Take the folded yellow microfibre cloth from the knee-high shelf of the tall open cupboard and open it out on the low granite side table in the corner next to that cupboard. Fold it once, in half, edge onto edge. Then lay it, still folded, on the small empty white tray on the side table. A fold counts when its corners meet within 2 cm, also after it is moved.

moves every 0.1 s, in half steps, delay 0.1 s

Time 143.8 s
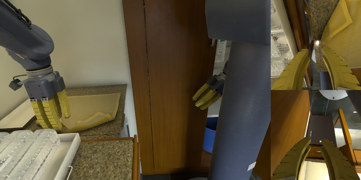C527 R569607411436577506490500400031e676570357 L433569348500600497501503600052e443457283

L459436565502500499527
L455428572e486510520
L455426574502500499520e482516523
L455428572502500499500
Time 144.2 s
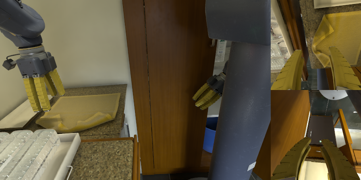C527 R569607411436577506490500400031e676570357 L424555362500600498501502600088e440458287

L458432569503500501512
L466446556503500501500
L476462540
L486480520
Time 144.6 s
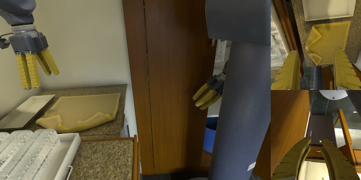C527 R569607411436577506490500400031e676570357 L417543373500600500501500600100e436461293

hold
L500500500
hold
L503502503500500500460
L511516513500500500460
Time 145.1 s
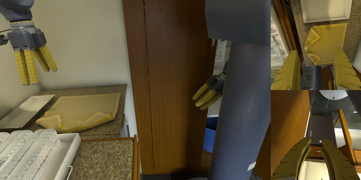C527 R569607411436577506490500400031e676570357 L417543374500600500501500600100e436461294

L520532529500500500460
L530546545
L536552551
L539554554500500500460
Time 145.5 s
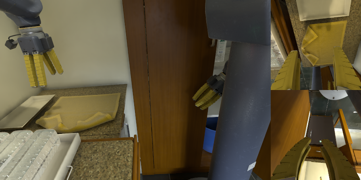C527 R569607411436577506490500400031e676570357 L421549381500600500501500600090e431465301

L540556556502500499460
L538556557502500499460
L538556555500500500460
L538556555500500500460
